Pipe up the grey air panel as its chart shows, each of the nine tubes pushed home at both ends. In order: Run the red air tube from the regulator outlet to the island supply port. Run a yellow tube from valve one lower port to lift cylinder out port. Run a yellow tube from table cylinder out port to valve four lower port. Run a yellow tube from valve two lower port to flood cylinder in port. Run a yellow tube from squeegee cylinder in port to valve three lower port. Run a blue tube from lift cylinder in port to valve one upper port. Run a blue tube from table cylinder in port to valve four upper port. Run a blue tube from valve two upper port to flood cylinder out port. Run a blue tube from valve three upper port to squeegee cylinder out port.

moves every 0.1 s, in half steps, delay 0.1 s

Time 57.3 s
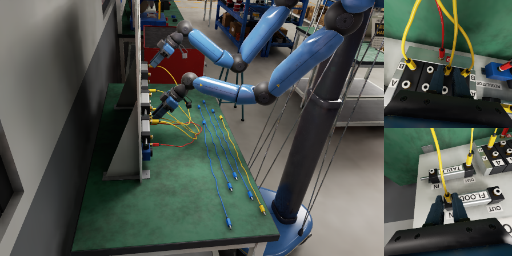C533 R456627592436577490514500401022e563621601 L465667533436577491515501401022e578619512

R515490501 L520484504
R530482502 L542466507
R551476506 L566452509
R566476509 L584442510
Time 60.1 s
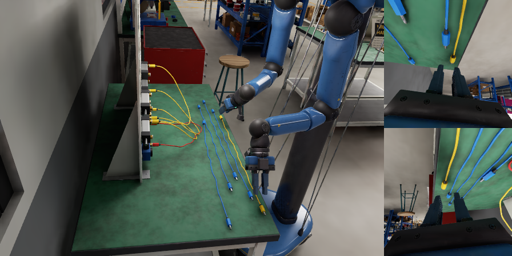C533 R550681582469576557413500452028e614630615 L569681435504577437600500506022e640629505

R502518506 L509522482498488501500
R501506502 L503506495
R500500500500500500500
hold
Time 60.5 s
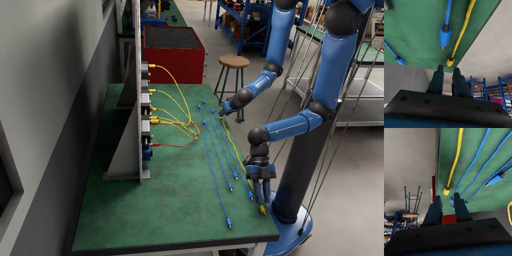C533 R551686583472577558410500456028e613631614 L572686430510577437599500516022e636630504

hold
R500500500
R499508509 L501500502
R496520520 L503502508
R494528525 L504508505
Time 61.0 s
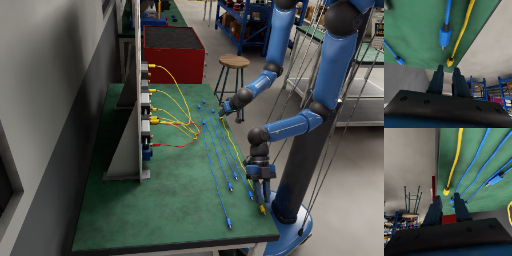C533 R551686584472577558410500456028e614631614 L572686430510577437599500516022e636630504

R496526518 L503516497
R497518509 L503522491
R497510503 L502522487
L501518491
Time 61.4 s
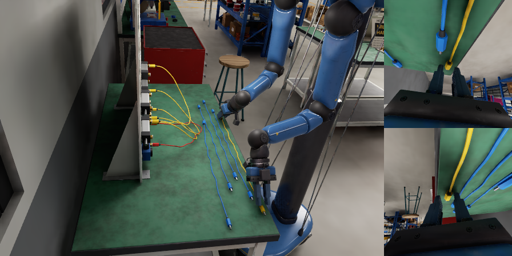C533 R549692588472577558410500456028e615630615 L573690430510577436599500516022e636630504

L499510496
L500504500
R502500499
R500500500500500500472 L500500500500500500478
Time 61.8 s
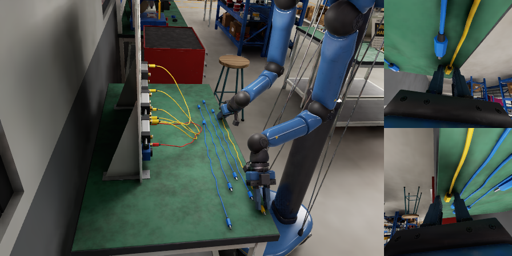C533 R549692588472577558410500456028e615630615 L573692428510577437599500516022e635630504

R500500500 L500500500
hold
hold
hold
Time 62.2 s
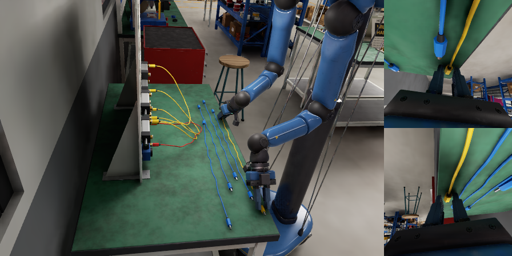C533 R549692588472577558410500456017e615630615 L573692428510577437599500516021e635630504

hold
hold
R500500500
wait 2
R501480497500494500500 L497472505500512500500
R500456494500484500500 L495444510500524500500
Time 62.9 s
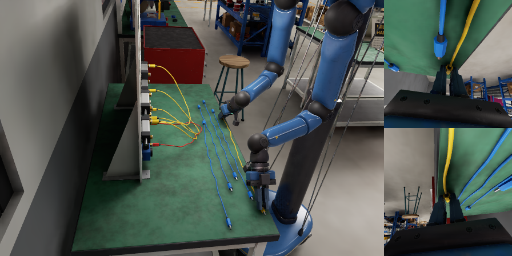C533 R549692588472577558410500456013e615630615 L573692428510577437599500516013e635630504

R496436489500476500500 L489420518500534500500
R490422484500468500500 L480404528500542500500
R477418476500462500500 L466398537500546500500
R465418470503458501500 L455396542500546500500
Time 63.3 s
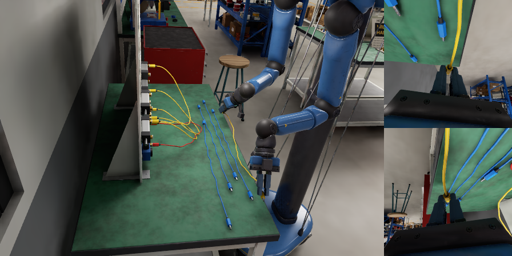C533 R548679585462577551419500441013e617629619 L570676432494577436600500491013e643628508

R449426462503456501500 L446400546500546500500
R440434459500456500500 L438404548500546500500
R430442456500458500500 L433408552500544500500
R425448453501458502500 L431412557500544500500
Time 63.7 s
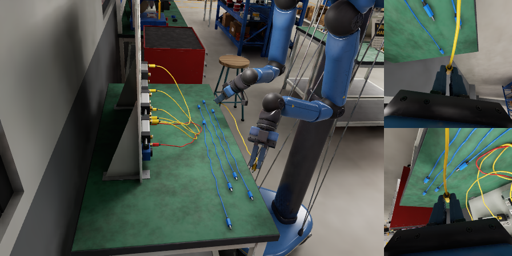C533 R538663577448577537443500418013e617630618 L559653442473577442590500457013e646628507

R422454450501456502500 L425418561502544499500
R418460450500456500500 L420424565502544499500
R413468447498458501500 L415432568500544500500
R412474445498460501500 L412442570501546502500
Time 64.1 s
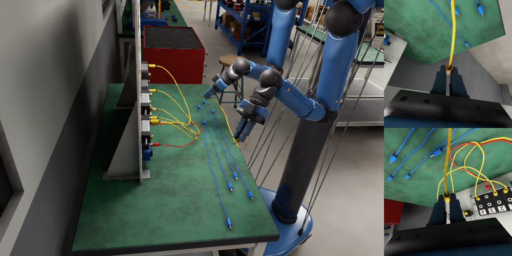C533 R521652566439577518472501404013e612631609 L543635456455577454571500430013e636630500

R412484445500462500500 L407452574503546501500
R413498449500468500500 L404464579502544499500
R411516456500474500500 L400478578500540500500
R411532462500478500500 L396490573500538500500
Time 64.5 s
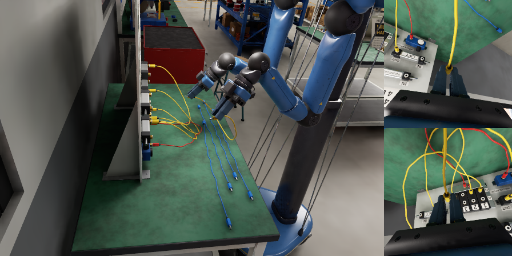C533 R501649554436577500500500400013e600631599 L523624472442577472544500410013e617631496

R416544469498484501500 L390500562502532499500
R423552477498490501500 L387508546503526501500
R434554484500494500500 L392514530501520502500
R445552487500496500500 L403518513500512500500
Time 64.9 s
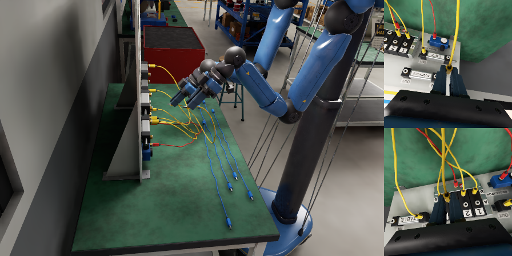C533 R482658547436577492513500401013e587629592 L499624485437577487521500402013e598628496

R461542492 L425516504
R475530496 L447512499501502502500
R489516497 L473506496
L493502498
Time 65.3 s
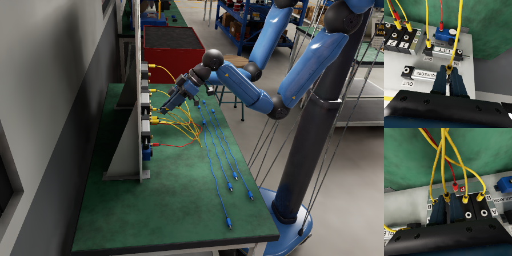C533 R472667545436577491515500401013e580627589 L482627486437577490515500401013e587624495

hold
R503500501
hold
hold
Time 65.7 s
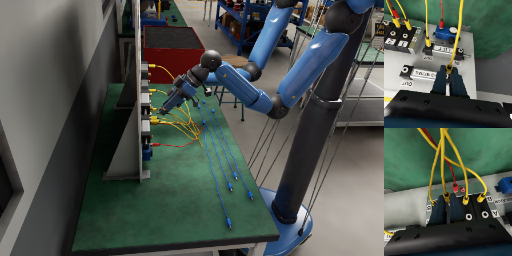C533 R472667545436577491515500401013e579626589 L481628486436576490515500401013e586624495

hold
R488498496 L489498497
R478496492 L480498496
R475498494499500498500 L477500495
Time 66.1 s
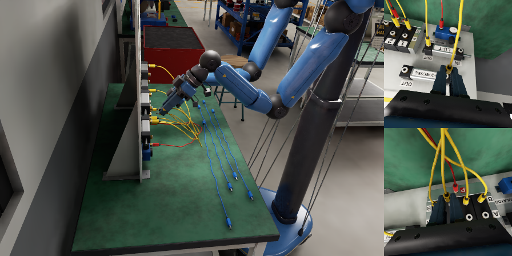C533 R471667544436577491515500401013e578626588 L480628486436577490515500401013e586624495

R478500497 L478502497
R480500496 L478500499
R482498498 L480498498
R480498498 L482498498
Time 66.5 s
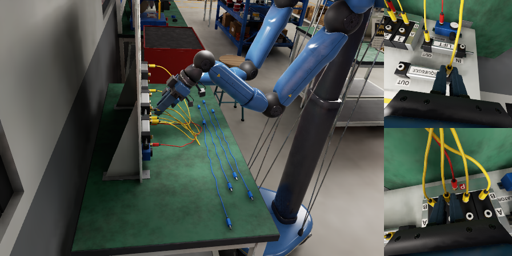C533 R466667543437577491515500401013e574624586 L474628485436577490515500401013e582622495

R476498498 L477498495
R472498499 L473500494
R472498499 L473500494501500502500
R472498499499500504500 L473500494
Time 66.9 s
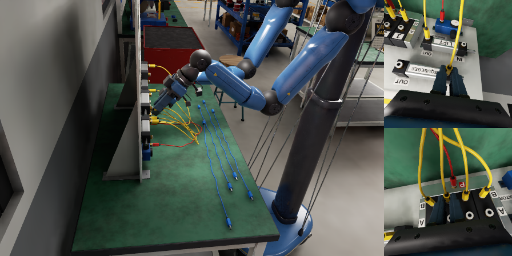C533 R463667543438578491515500401013e570622585 L472628485437578491515500401013e578620494

R470500498 L473500494
hold
hold
R487498500 L489500497
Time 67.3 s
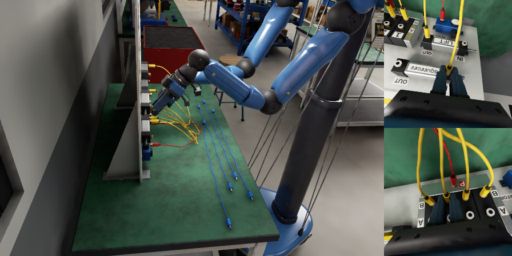C533 R462667543438578490515500401013e569621584 L471628485438578492514501401013e577619494

R496498501 L497500499
R501498502 L502500499
R503498503 L504498499
hold
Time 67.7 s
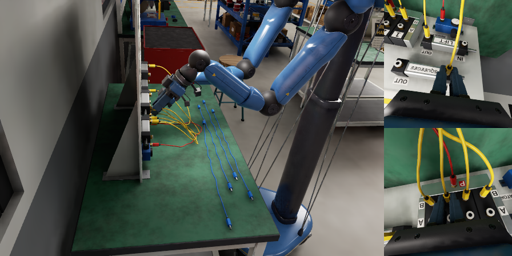C533 R462667543438578490515500401013e570622585 L471628485437577491514501401013e579620494

L502498499
hold
R503498503
R503498503501502502510 L504498499500500500510
R503498503500500500509 L504498501500500500509
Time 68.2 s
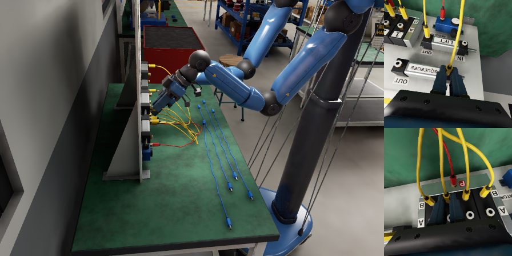C533 R462667543437577490515499401013e571623585 L471628485436577491514501401013e579621494

hold
L504498501
hold
hold
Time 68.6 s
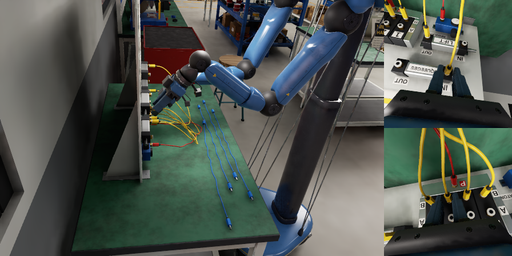C533 R463667543437577490515499401022e571623586 L471628485436577491514501401022e579621494

R504498499 L504498501
R520484502 L520488504
R540468506 L542476507
R565452510 L571474510
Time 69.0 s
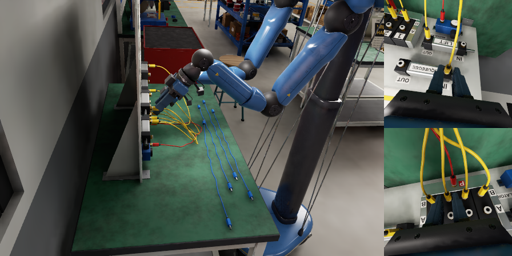C533 R466665543437577490515499401022e573624586 L475626485436577491514501401022e580621494

R584444512501502502500 L593480513500498500500
R591444514 L601494511500496500500
R590452518500506500500 L599512505500490500500
R582472531501516497500 L595536493499476498500
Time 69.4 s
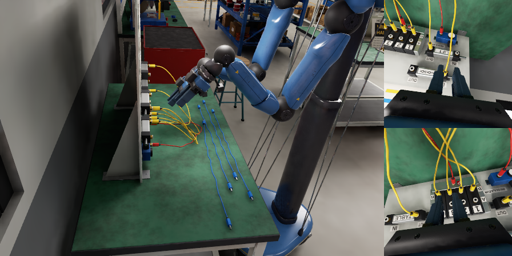C533 R484653546436576491514499401022e586628591 L495623487436576490517501401022e593627496

R573492547501530497500 L589556483499462498500
R563508561500540500500 L578562474500452500500
R556518568500548500500 L566562471500450500500
R551526569502552499500 L559562470499450498500
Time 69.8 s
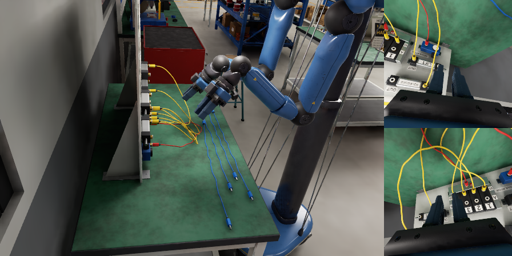C533 R499652558436577506490499401022e598631598 L513635483442577471545501411022e613631497

R543530570502552499500 L555562469499450498500
R536534570500552500500 L551562468500450500500
R533536567500550500500 L546562468500452500500
R531538568502550499500 L545560466499452498500
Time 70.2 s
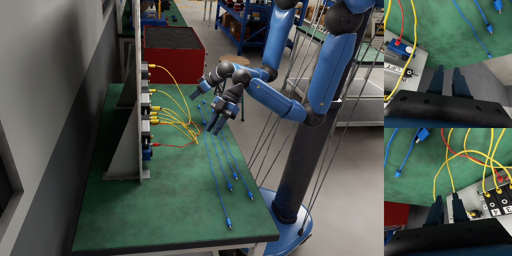C533 R508658571442577528456499410022e604631602 L524647477455577454572501431022e624631497

R529538568502552499500 L546562468499450498500
R529540568500552500500 L544562466500450500500
R529542568500550500500 L543564464500450500500
R529546568499550498500 L543568464500450500500
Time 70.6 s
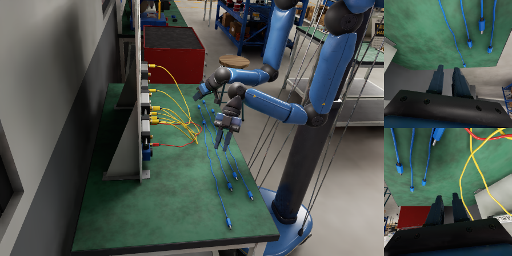C533 R515668589460577550422499437022e605631603 L535663469479577440594500467022e626631496

R527550567501550497500 L541570465500452500500
R521552563502546499500 L535568465500456500500
R517552556500542500500 L528564465500460500500
R510546541500532500500 L520554472500470500500
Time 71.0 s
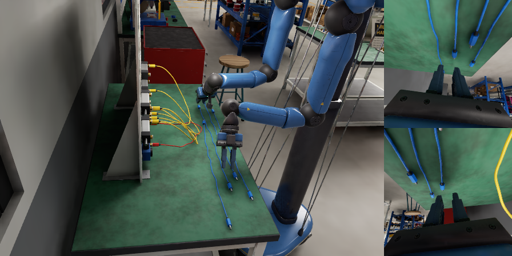C533 R520679603481577561405500470022e604631602 L544678461502577436600500502022e623631497

R503538528500520500500 L511542482500480500500
R501522515500510500500 L505524490502490499500
hold
L500498500500500500500
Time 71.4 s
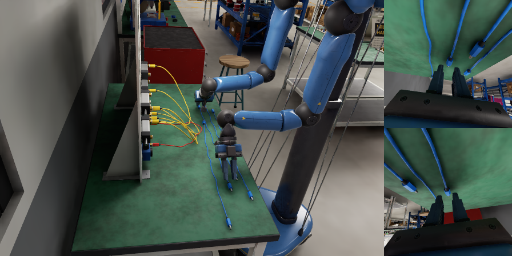C533 R521686608490577563401501483022e601631601 L546686457510577437599500516022e619631497

hold
R501500502 L500500500
R499502511 L503512497
R500506519501500502500 L504524494
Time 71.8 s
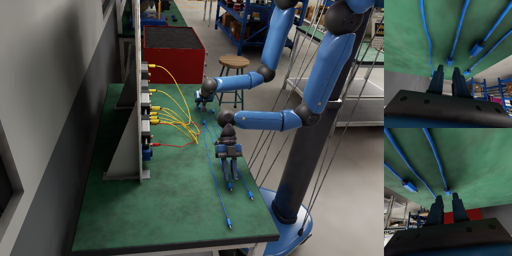C533 R521686609489577563401501483022e601631601 L546686457510577437599500516022e619631497

R500512519 L504526492498500501500
R499520515 L503522491
R497524511 L502514493
R499522509 L501506497
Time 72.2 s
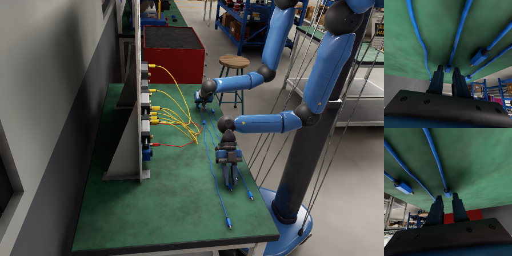C533 R521690613489576564401500483022e602631602 L547692455510576436599500516022e619631497

R499514504 L500502500
R499506503
hold
hold
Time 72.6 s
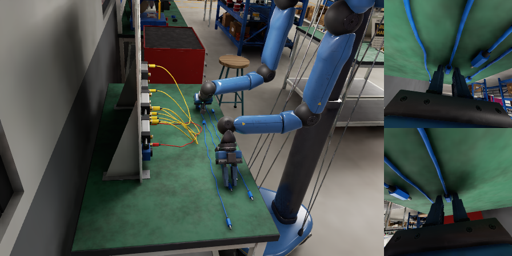C533 R520692614489576564401500483022e601631602 L547692455510576436599500516022e619631497

R502500499500500500478 L500500500500500500478
hold
hold
hold
hold
